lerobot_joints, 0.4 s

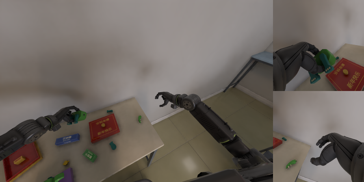R joints 2 47 -6 113 57 -45 16, 512 -252 240, 22 42 -88, 95 12 29, 44, tips 13 11 104, 20 68 106, 5 68 105, -8 34 55, -18 33 50. L joints 36 74 -59 113 44 -20 55, 513 250 242, 21 -41 -88, -95 12 -29, 43, tips 13 -13 105, 19 -69 106, 5 -69 106, -7 -26 66, -16 -28 65. Torso joints 921. Base. Camera 134 -21 745, 70 -15 -70, -21 -98 0
{"right_j1.pos": 1.6, "right_j2.pos": 46.8, "right_j3.pos": -6.4, "right_j4.pos": 113.2, "right_j5.pos": 56.6, "right_j6.pos": -45.1, "right_j7.pos": 16.1, "right_grip.pos": 55, "right_thumb_x.pos": 13.0, "right_thumb_y.pos": 10.8, "right_thumb_z.pos": 104.0, "right_index_x.pos": 19.9, "right_index_y.pos": 67.7, "right_index_z.pos": 105.6, "right_middle_x.pos": 5.4, "right_middle_y.pos": 67.7, "right_middle_z.pos": 105.1, "right_ring_x.pos": -8.4, "right_ring_y.pos": 33.5, "right_ring_z.pos": 55.3, "right_little_x.pos": -17.9, "right_little_y.pos": 32.5, "right_little_z.pos": 49.9, "left_j1.pos": 35.6, "left_j2.pos": 73.7, "left_j3.pos": -59.0, "left_j4.pos": 112.9, "left_j5.pos": 43.7, "left_j6.pos": -19.7, "left_j7.pos": 54.7, "left_grip.pos": 54, "left_thumb_x.pos": 12.7, "left_thumb_y.pos": -13.0, "left_thumb_z.pos": 104.6, "left_index_x.pos": 19.3, "left_index_y.pos": -68.7, "left_index_z.pos": 105.5, "left_middle_x.pos": 5.4, "left_middle_y.pos": -68.8, "left_middle_z.pos": 105.7, "left_ring_x.pos": -7.3, "left_ring_y.pos": -25.7, "left_ring_z.pos": 66.0, "left_little_x.pos": -16.2, "left_little_y.pos": -27.5, "left_little_z.pos": 64.7, "t1.pos": 920.9, "forward.pos": 0.0, "left.pos": 0.0, "turn_left.pos": 0.0}

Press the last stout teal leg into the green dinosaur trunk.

{"right_j1.pos": 1.7, "right_j2.pos": 46.7, "right_j3.pos": -6.4, "right_j4.pos": 113.1, "right_j5.pos": 56.5, "right_j6.pos": -45.2, "right_j7.pos": 16.1, "right_grip.pos": 55, "right_thumb_x.pos": 13.2, "right_thumb_y.pos": 10.2, "right_thumb_z.pos": 104.2, "right_index_x.pos": 19.8, "right_index_y.pos": 68.0, "right_index_z.pos": 104.8, "right_middle_x.pos": 5.4, "right_middle_y.pos": 67.5, "right_middle_z.pos": 105.2, "right_ring_x.pos": -8.4, "right_ring_y.pos": 33.6, "right_ring_z.pos": 55.4, "right_little_x.pos": -17.3, "right_little_y.pos": 32.5, "right_little_z.pos": 49.4, "left_j1.pos": 35.6, "left_j2.pos": 73.7, "left_j3.pos": -59.0, "left_j4.pos": 112.9, "left_j5.pos": 43.7, "left_j6.pos": -19.7, "left_j7.pos": 54.7, "left_grip.pos": 35, "left_thumb_x.pos": 16.8, "left_thumb_y.pos": -53.7, "left_thumb_z.pos": 89.3, "left_index_x.pos": 17.8, "left_index_y.pos": -44.6, "left_index_z.pos": 99.5, "left_middle_x.pos": 5.0, "left_middle_y.pos": -45.5, "left_middle_z.pos": 97.6, "left_ring_x.pos": -7.5, "left_ring_y.pos": -25.8, "left_ring_z.pos": 65.8, "left_little_x.pos": -14.9, "left_little_y.pos": -28.1, "left_little_z.pos": 65.4, "t1.pos": 920.9, "forward.pos": -0.1, "left.pos": -3.2, "turn_left.pos": -1.6}
